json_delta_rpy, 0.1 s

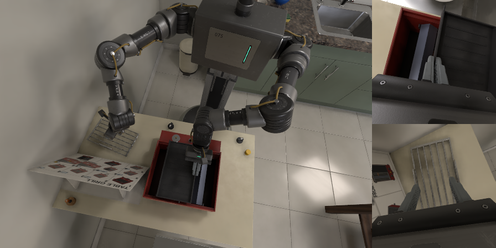R 574 -456 123, -2 -50 -87, -100 4 0, 65. L 642 28 188, 59 11 -80, 16 -99 -2, 4. Base. Camera 827 7 1027, -43 -11 -90, -33 94 5

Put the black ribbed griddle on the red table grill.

{"left": {"position": {"x": 4.4, "y": -14.3, "z": -3.7}, "grip": 0.00}}
